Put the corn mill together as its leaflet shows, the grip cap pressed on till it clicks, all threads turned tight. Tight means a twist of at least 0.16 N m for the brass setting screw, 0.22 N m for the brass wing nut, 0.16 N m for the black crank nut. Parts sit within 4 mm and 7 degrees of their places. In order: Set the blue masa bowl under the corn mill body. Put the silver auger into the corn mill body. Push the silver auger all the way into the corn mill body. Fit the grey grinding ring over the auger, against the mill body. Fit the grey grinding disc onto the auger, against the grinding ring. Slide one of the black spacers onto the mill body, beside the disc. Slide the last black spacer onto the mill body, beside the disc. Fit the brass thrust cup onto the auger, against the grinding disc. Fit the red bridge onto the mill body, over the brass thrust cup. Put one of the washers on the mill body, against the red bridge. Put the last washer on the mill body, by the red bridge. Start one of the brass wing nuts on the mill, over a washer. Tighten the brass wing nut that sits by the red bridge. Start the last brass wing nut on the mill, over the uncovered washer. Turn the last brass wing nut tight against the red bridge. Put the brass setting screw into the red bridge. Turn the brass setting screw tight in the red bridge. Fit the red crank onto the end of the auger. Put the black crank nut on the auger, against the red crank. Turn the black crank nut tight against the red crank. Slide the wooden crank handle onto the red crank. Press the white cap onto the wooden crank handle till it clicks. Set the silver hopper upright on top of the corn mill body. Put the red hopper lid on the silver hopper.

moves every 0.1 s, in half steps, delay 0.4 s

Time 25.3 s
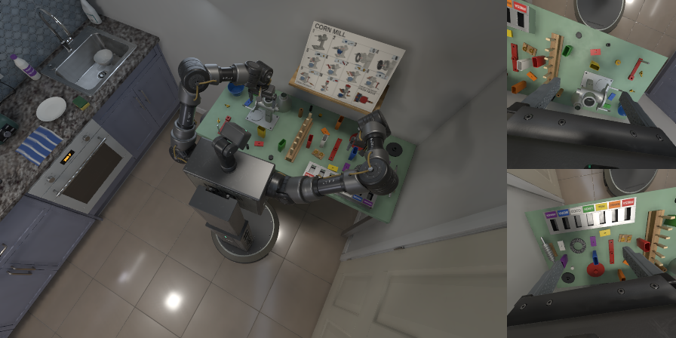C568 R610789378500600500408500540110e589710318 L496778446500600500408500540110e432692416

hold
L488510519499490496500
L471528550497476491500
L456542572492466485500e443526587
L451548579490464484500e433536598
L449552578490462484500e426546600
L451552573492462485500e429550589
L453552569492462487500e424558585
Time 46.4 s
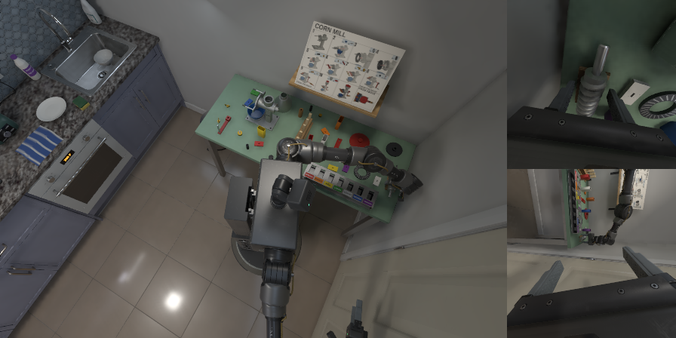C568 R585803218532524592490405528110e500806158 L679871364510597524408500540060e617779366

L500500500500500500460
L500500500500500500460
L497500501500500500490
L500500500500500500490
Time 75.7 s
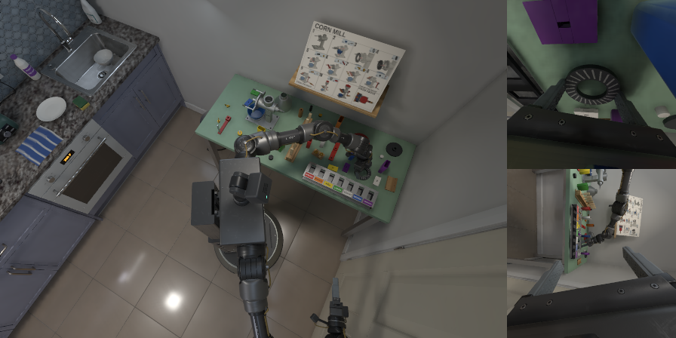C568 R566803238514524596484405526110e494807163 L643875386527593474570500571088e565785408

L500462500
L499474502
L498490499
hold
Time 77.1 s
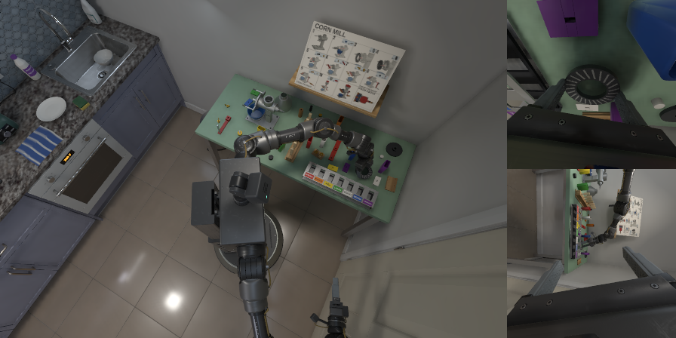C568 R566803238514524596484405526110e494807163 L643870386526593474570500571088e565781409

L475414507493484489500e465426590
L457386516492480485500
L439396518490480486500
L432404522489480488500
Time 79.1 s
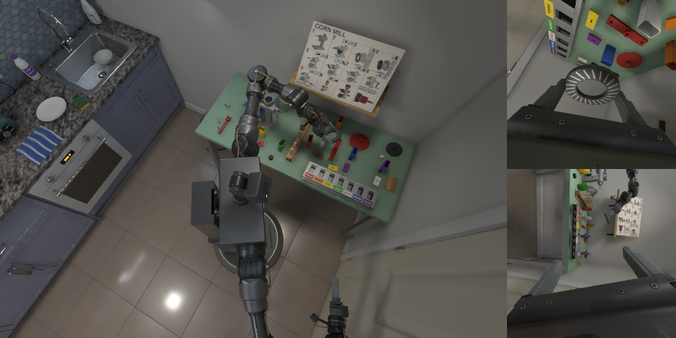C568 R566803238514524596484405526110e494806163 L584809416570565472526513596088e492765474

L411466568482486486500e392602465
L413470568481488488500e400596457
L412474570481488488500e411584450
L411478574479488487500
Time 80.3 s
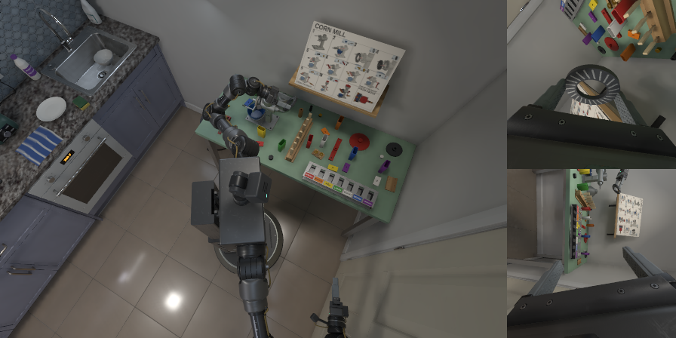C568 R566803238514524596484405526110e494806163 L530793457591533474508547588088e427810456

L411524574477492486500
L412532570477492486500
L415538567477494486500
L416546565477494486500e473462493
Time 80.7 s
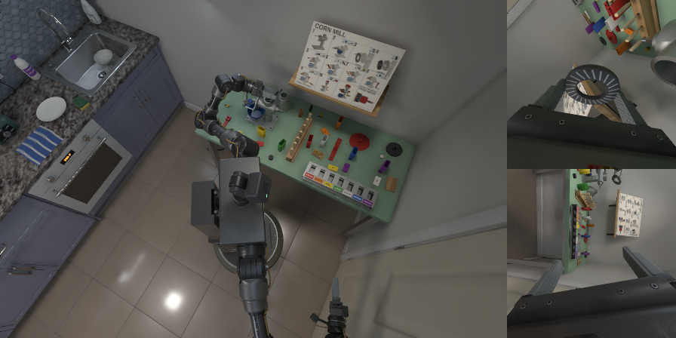C568 R566803238514524596484405526110e494806163 L515794470594522475508558581088e416813446

L417554561477494486500e477454501
L418564558477494486500
L425570551477496486500
L433578546477496486500
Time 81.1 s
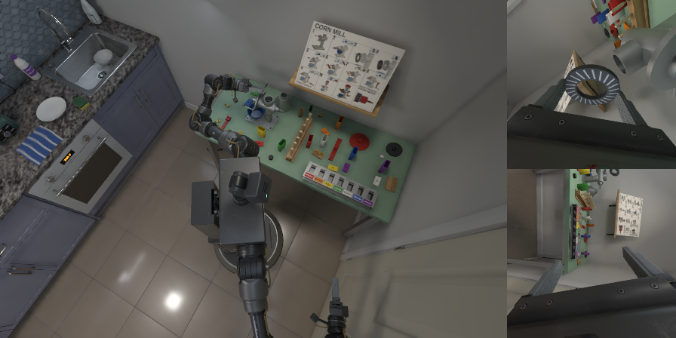C568 R566803238514524596484405526110e494806163 L495802486597507477511570570088e410811441

L442588536477496486500
L468592515477496486500
L498588493479498487500
L538558472484500491500
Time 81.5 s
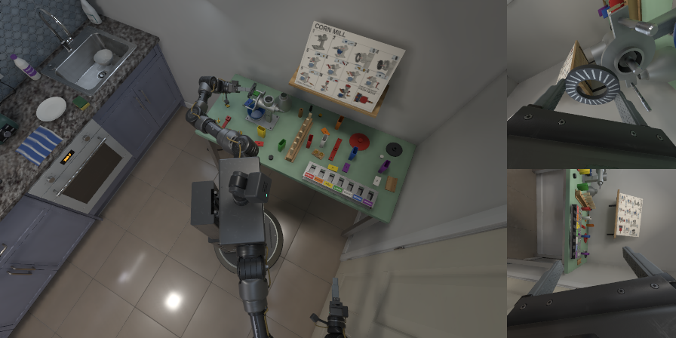C568 R566803238514524596484405526110e494806163 L480815497598494480517579558088e407802443

L563522461491500495500
L550500470
L519496485
hold
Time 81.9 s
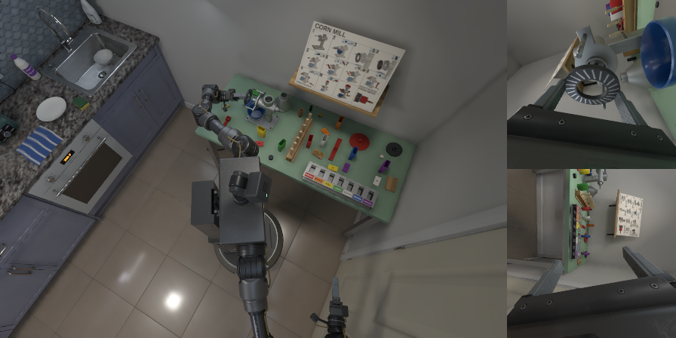C568 R566803238514524596484405526110e494806163 L475833499597482484523586546088e414803449

hold
hold
hold
hold
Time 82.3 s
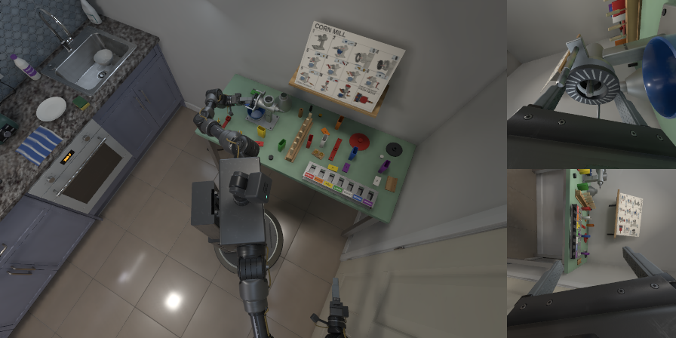C568 R566803238514524596484405526110e494806163 L484834494597481484524587544088e414814444

L503496499
hold
hold
hold
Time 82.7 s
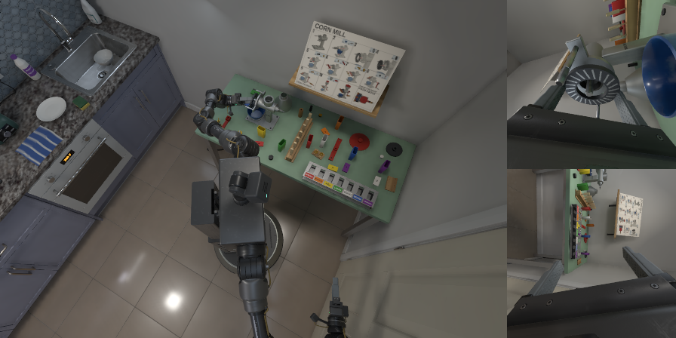C568 R566803238514524596484405526110e494806163 L483834494597481484524587544088e414814444

hold
L503496499
L507492498
L509492497
L509492497
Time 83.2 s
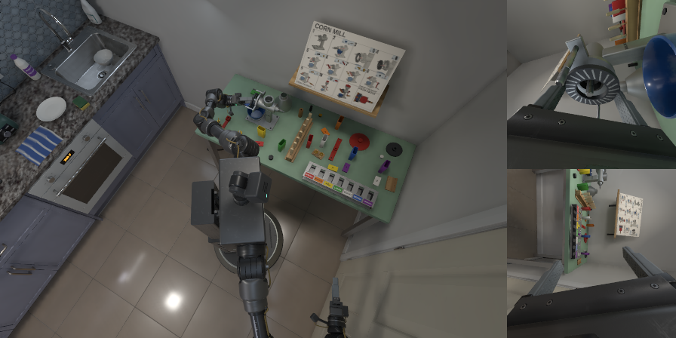C568 R566803238514524596484405526110e494806163 L484834494597481484524587544088e414814444

L505494497
L503496499
L501498498
hold
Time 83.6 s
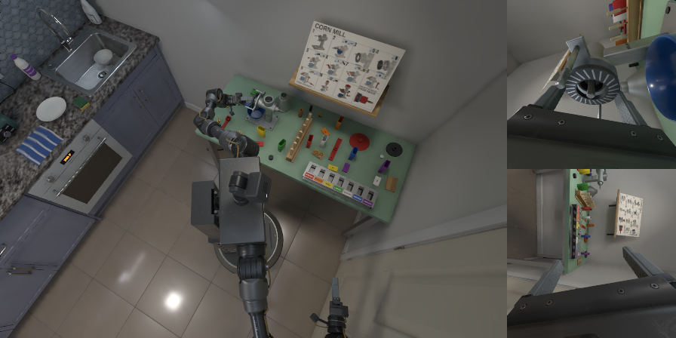C568 R566803238514524596484405526110e494806163 L485833494597481484524586544088e414815443

hold
L508498494
L516498490499502502500
L518498489
L518498491
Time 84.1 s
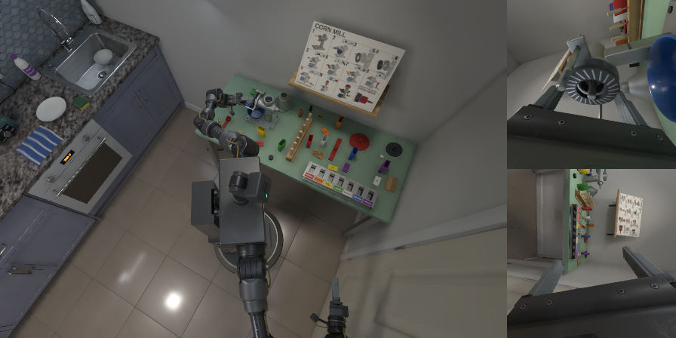C568 R566803238514524596484405526110e494806163 L486833493597481484524587544088e415816443

L518498491
L518498491
R506504496 L518498491
R504502495
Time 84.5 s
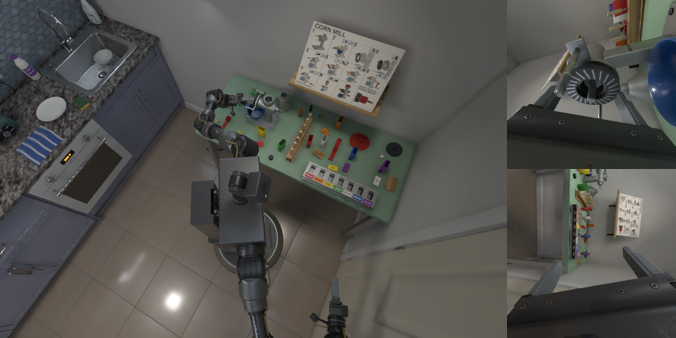C568 R565802238514524596484405526110e494806163 L487833493597481484524587543088e415818441

L518498491
hold
L514496494
R507504498 L509496497501506503500
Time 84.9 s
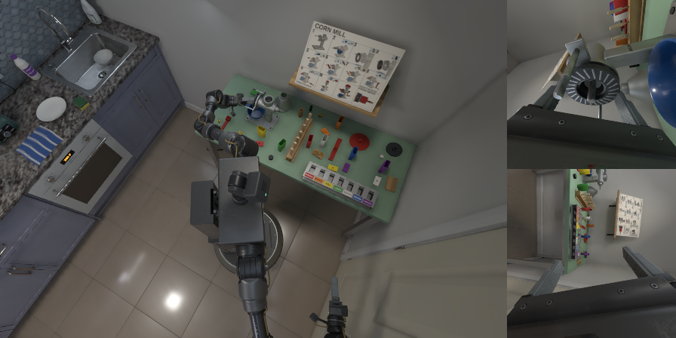C568 R565802238514524596484405526110e494806163 L487833492597481485524587543088e415820440

L502496501
L499496502501506503500
L497498503
R502500501 L495498503
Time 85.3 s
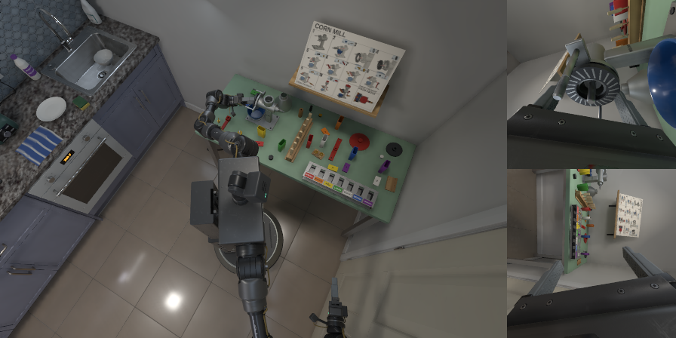C568 R565802238514524596484405526110e494806163 L487833492597481485524587544088e415820440

hold
hold
R500500500 L498498499
L500498500
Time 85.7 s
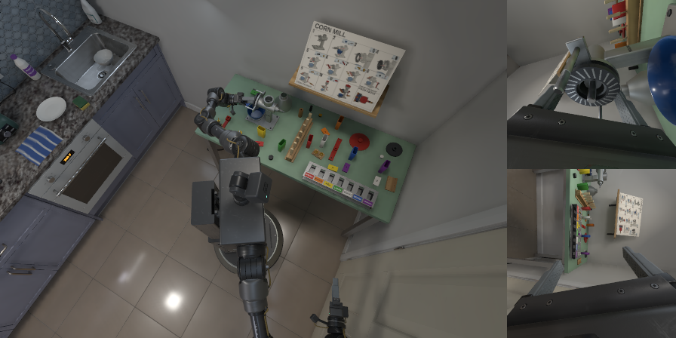C568 R566803238514524596484405526110e494806163 L487833493597483481524587543088e415815444

L503498499
R499500497 L507498498501500498500
L508498496
R499500497 L506498496
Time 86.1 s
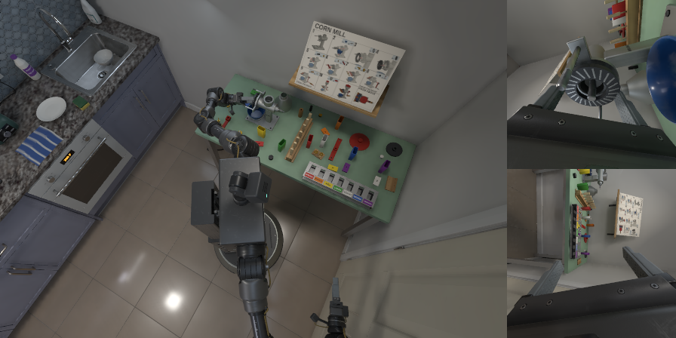C568 R566803238514524596484405526110e494806163 L486833493597483481524587543088e415814444

hold
hold
hold
hold
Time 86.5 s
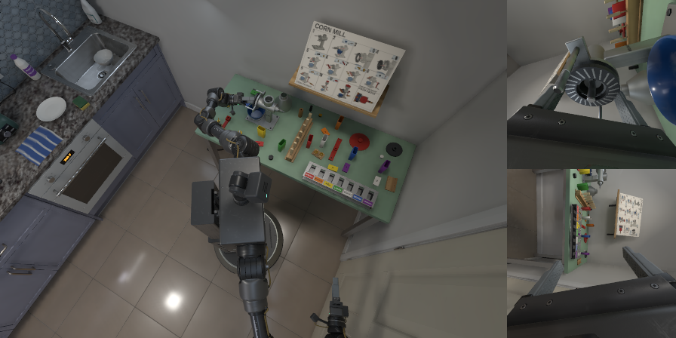C568 R566803238514524596484405526110e494806163 L487833493597482481524587544088e415815444

hold
hold
L498500499
hold
hold
L503500497
L506500496
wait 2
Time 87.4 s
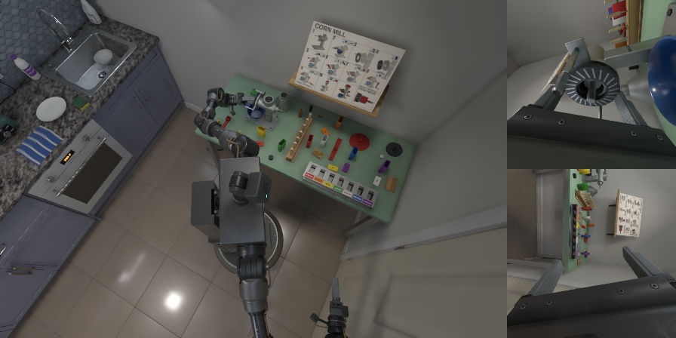C568 R566803238514524596484405526110e494806163 L487833493597482481524587544088e415815444

hold
L506500496
L508500494
L508500494
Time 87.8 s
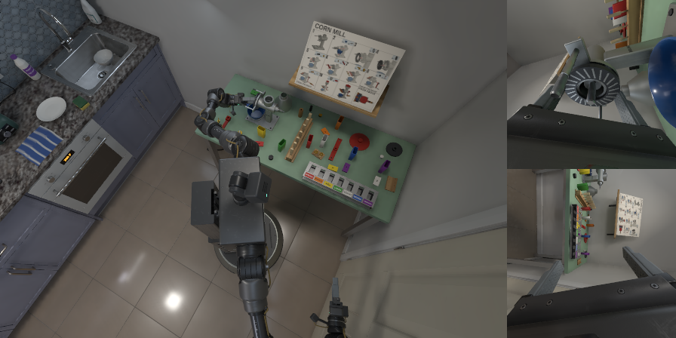C568 R566803238514524596484405526110e494806163 L488833492597482482525587544088e415816443

hold
hold
hold
R494472486 L501500496
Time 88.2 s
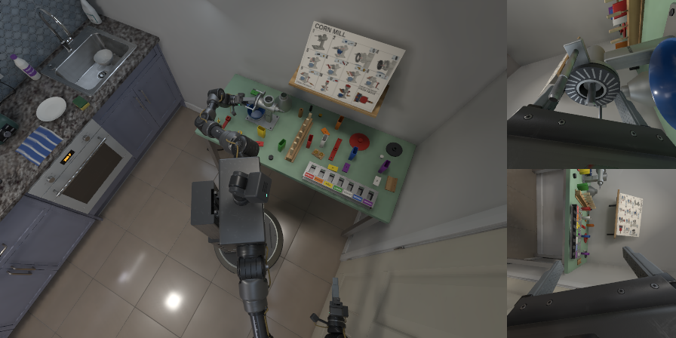C568 R566803238514524596484405526110e494806163 L489833492597482482524587544088e415817443

R488442473 L499500497500500500518
R481426467
R483430469 L494502498
R488454479 L472506503499502504500
L445512507496506507500
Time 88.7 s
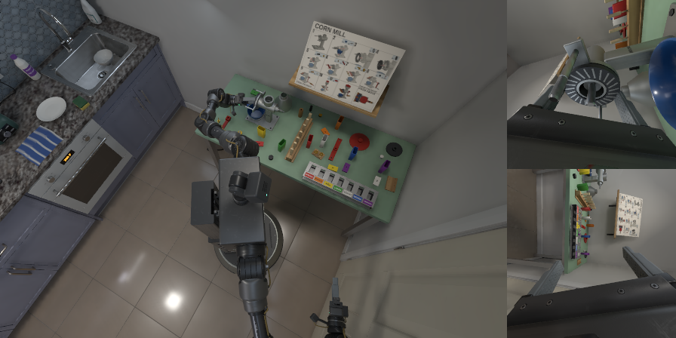C568 R565801237514524596484405526110e494806163 L489833492597482482524587544088e415817443

L429514504491514516500
L427510493486520523500
L433502472484524529500
L440492451483526528500
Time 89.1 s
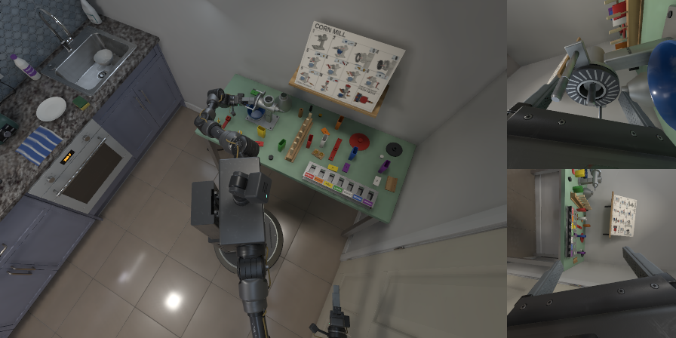C568 R562788231514524596484405526110e493800161 L487834492597483481524587543106e415815443

L457482431483528526500
L473474422483528526500
L488468414485530527500
L497462411486530525500
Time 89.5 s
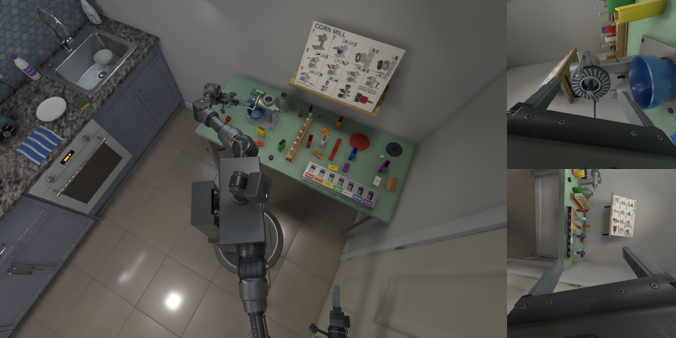C568 R562788231514524596484405526110e493800161 L472836491595495471516593534106e414795452

L507458408486532523500
L514456406486532523500
L520452399487534521500e488448479
L524448399488534519500e478458470
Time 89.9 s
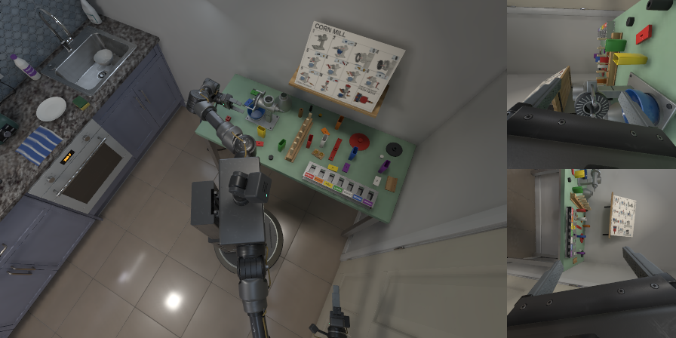C568 R562788231514524596484405526110e493800161 L466831476588508453502598521106e412777452

L531446397490536518500e478464470
L537446398491534516500e478488472
L543444400493534515500e476504477
L547446406496532513500e480528483
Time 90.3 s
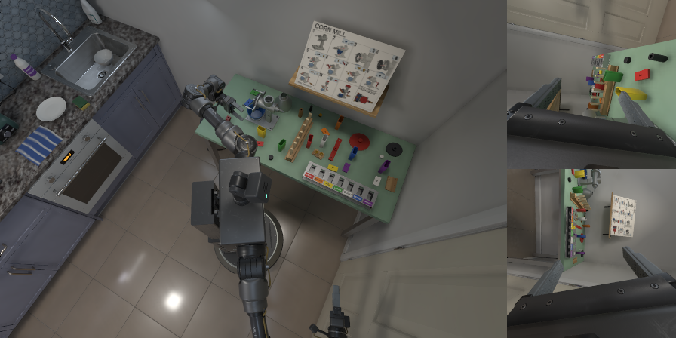C568 R562788231514524596484405526110e493800161 L468822457574516434490599512106e409765449

L555448408499532510500e485556495
L560450412499530508500
L567452417503528505500
L573456423505526504500
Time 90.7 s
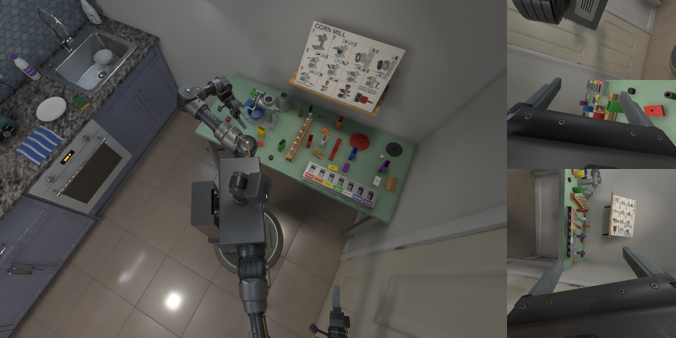C568 R562788231514524596484405526110e493800161 L474811436554519418481598509106e404762444

L582462428508524501500
L589466434511522499500
L598472443515520499500
L603480454518520497500
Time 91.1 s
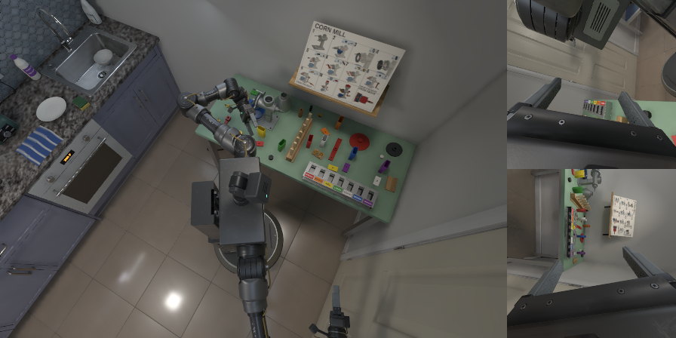C568 R562788231514524596484405526110e493800161 L486801418534522408476596514106e404775445

L610490464518518495500e655476586
L616498474520516496500e666466571
L619510488525512495500
L618520500530512493500
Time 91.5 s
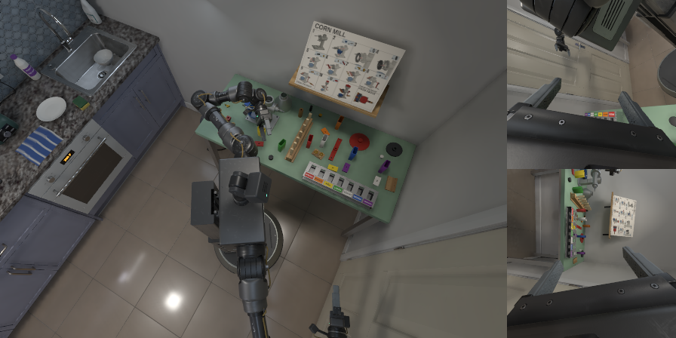C568 R562788231514524596484405526110e493800161 L503795404517530406478594526106e421786459

L618528511532510491500
L617536521536508493500
L612544532539506491500
L602544537539504491500e618466488
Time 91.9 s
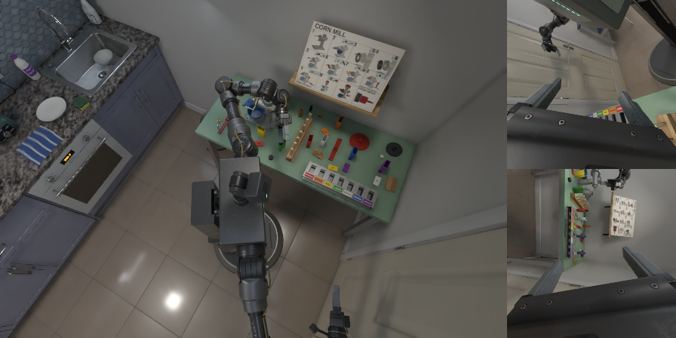C568 R562788231514524596484405526110e493801161 L525795399506543410484590541106e453778474

L565530527525502493500e569474489
Le527490494
L503500505505498497500
L499496502
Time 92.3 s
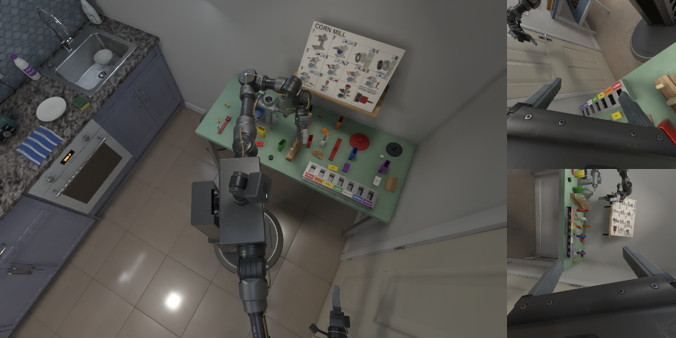C568 R562788231514524596484405526110e493800161 L547802402502562422492578562106e484771476

hold
hold
hold
hold
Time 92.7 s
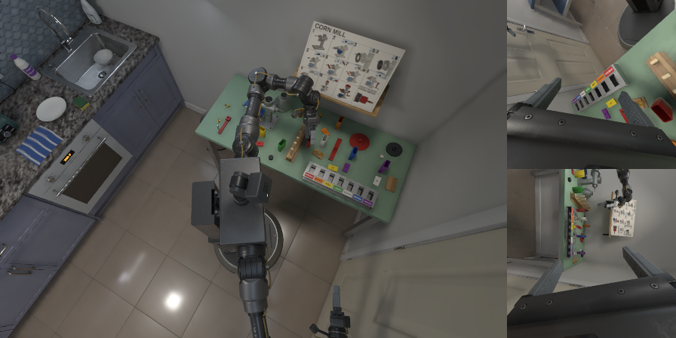C568 R562788231514524596484405526110e493800161 L555806405503570429494571570106e493769474

L501500503
hold
L502500501
hold
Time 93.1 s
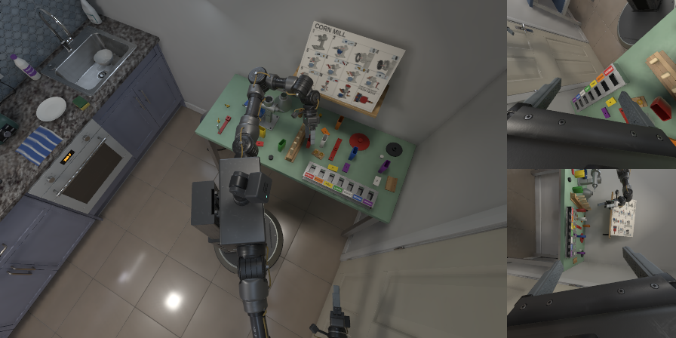C568 R562788231514524596484405526110e493800161 L556806405504571430494571571106e493768474

hold
hold
R500494500 L500496500
R500482500e500482500 L500484500e498484499
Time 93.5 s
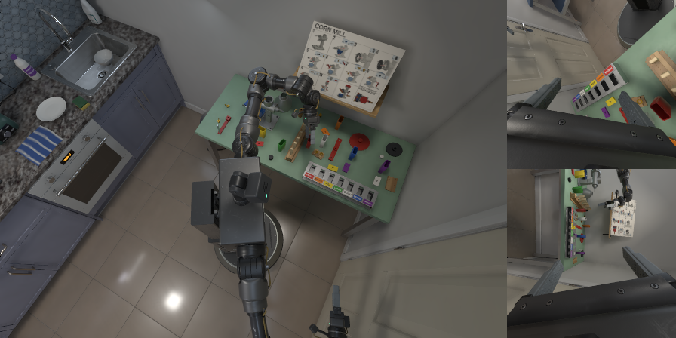C568 R562788231514524596484405526110e493800161 L556806406504571430494571571106e493768474

R500466500e500466500 L500466500e497466501
R500452500e500454500 L500450500e498454499
R498450499e503454499 L497450501e500458500
R498452499e502456501 L498452499e500458500
R500454500e500454500 L500454500e500456500
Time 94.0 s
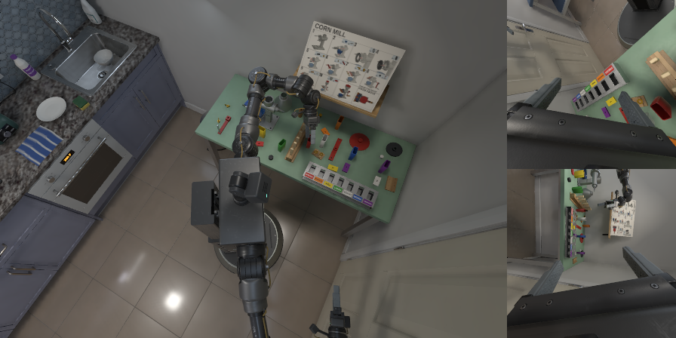C568 R562786231514524596484405526110e493799161 L556805406504571430494571571106e493767474

R501458503e500456500 L502458501e500456500
R500460500e500458500 L500460500e500458500
R500466500e497462501 L500466500e497460501
Re497474501 L500480500e497472501
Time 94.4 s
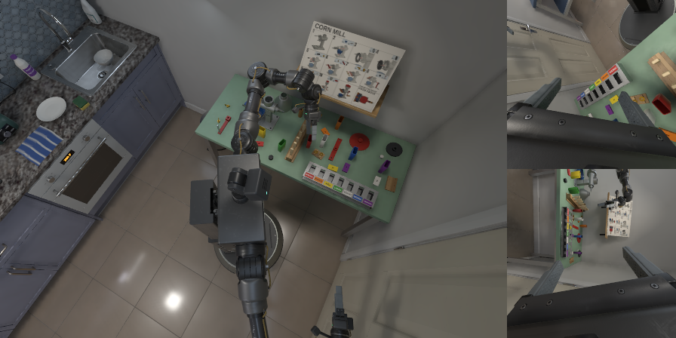C568 R562776231514524596484405526110e493790160 L556795406504571430494570571106e493758474

R500496500
R500500500
hold
hold
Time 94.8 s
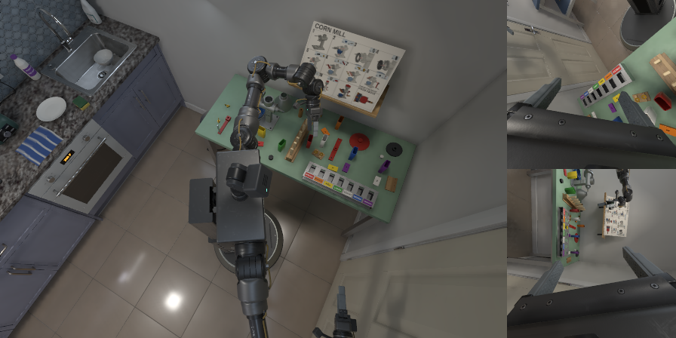C568 R562768231514524596484405526110e493781161 L556787406504571430494571571106e493750474

hold
B502500498
B510500491
B522500480
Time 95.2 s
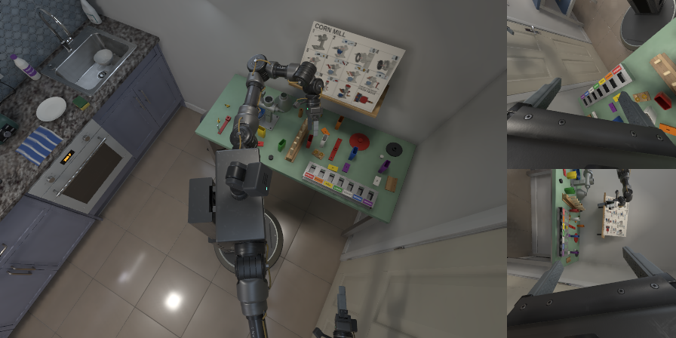C568 R562768231514524596484405526110e493780161 L556786406504571430494571571106e493748474

L507502498 B536499467
L514504496 B548498457
R512504495 B558497449
B563497445
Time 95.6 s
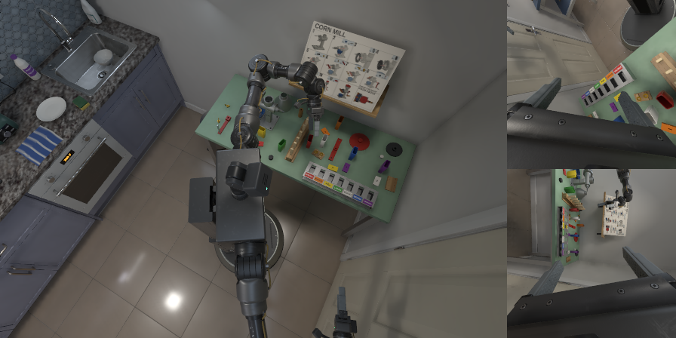C568 R562767230515524596484405526110e493780161 L558786405503571429495571571106e496748474

B567497442
R496500499 B567496441
B563497443
B557497449
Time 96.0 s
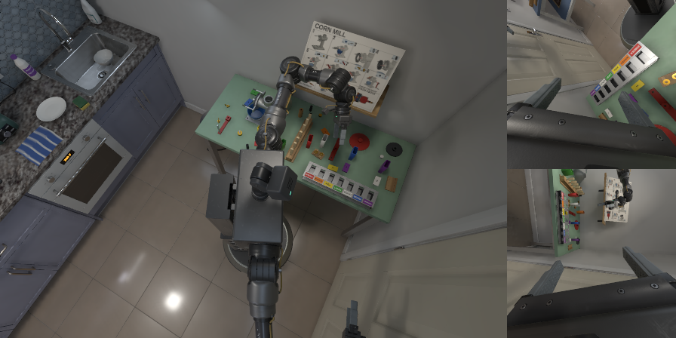C568 R572768217527524593488405528110e493780158 L591786391494571430504571571106e532748469

B548498459
B537499467
B524499479
B510499491
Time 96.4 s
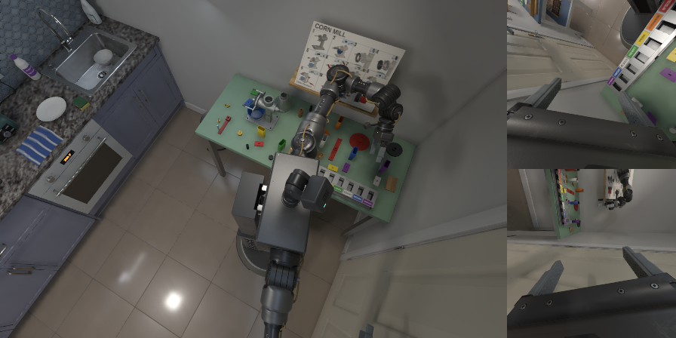C568 R581768199542524587493405529110e493780154 L628786367482571432516571569106e584748454

R494496506 L491496508
hold
hold
hold
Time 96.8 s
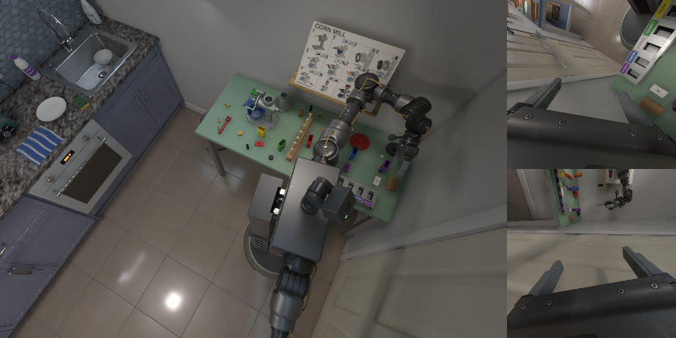C568 R585768189549524584496405530110e494780151 L646786353476571434521570568106e613748441

L506502496
hold
hold
hold
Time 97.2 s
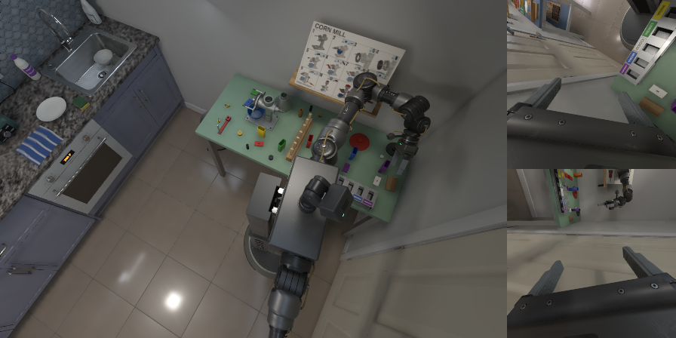C568 R584767191549524584495405530110e494780151 L644786354477571433521571568106e613748441

hold
hold
L530530504508498501500 B500500500
L559560513518496502500
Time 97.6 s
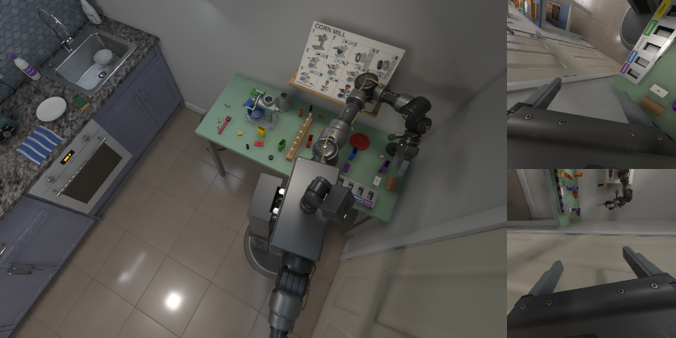C568 R584768190549524584495405530110e493780151 L645786354477571433521571568106e613748441

L574582526525494502500
L576588537525494502500e546490462
L569590552525492500500e533480471
L562586562526490498500e528482471
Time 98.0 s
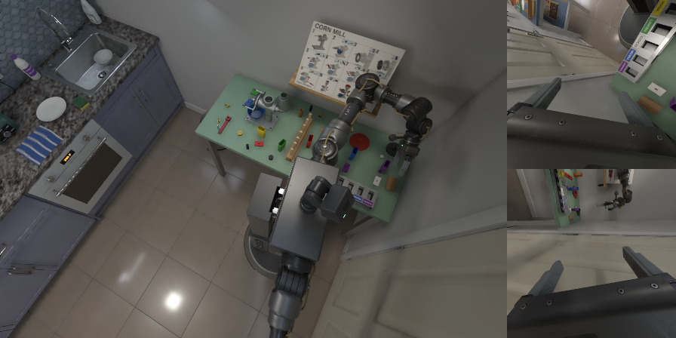C568 R584768190550524584495405530110e494780151 L648789354477573436521568570106e614748440

L556584573526488498500e521488481
L550584579526486498478
L550582587526484498500
L547580589527484496461
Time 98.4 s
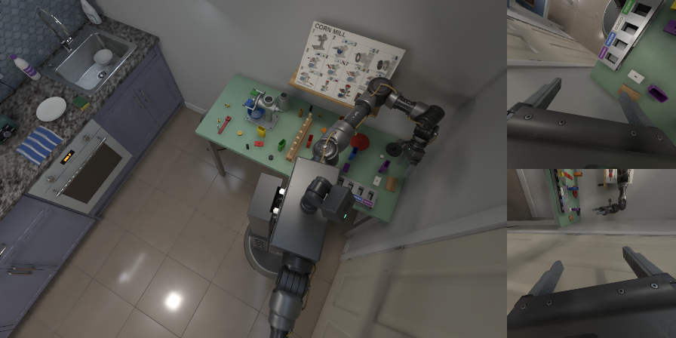C568 R584768190549524584495405530110e493780151 L663807362479583448517556582106e624746432

L544576592527484496500
L541574593525482495476
L543572596525480495500
L543574596525480495500e519520479
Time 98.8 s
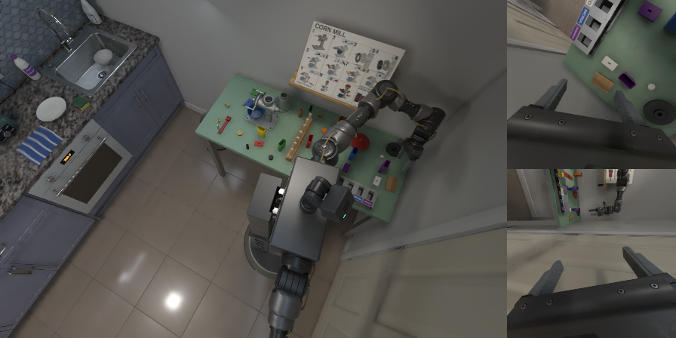C568 R584768190550524584495405530110e493780151 L673823378484591461509540591080e628746428

L545574594525480495500e525522474
L546574593525478493500e522532469
L547576589523476493500e528542465
L546578584523476493500
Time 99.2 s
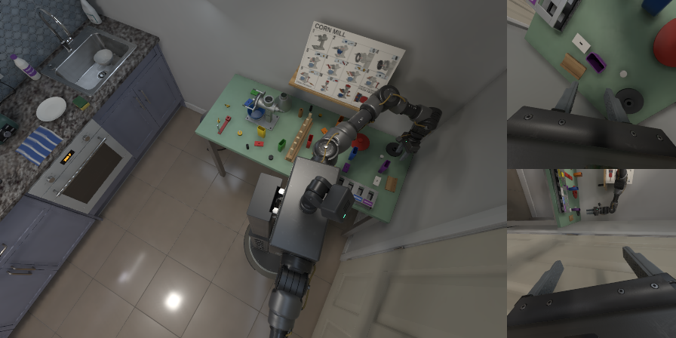C568 R584768190550524584495405530110e493780151 L682838397490596475498525597048e631751425

L539588569521478494500
L531590548517482493500
L517562525512488495500
hold
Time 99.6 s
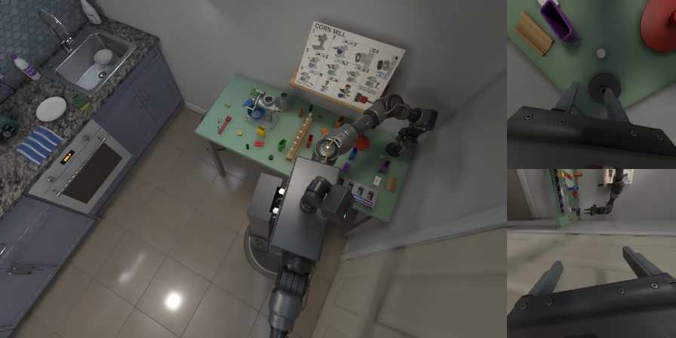C568 R584768190550524584495405530110e493780151 L691854415496599490483509598048e636757419

hold
hold
hold
L503518499
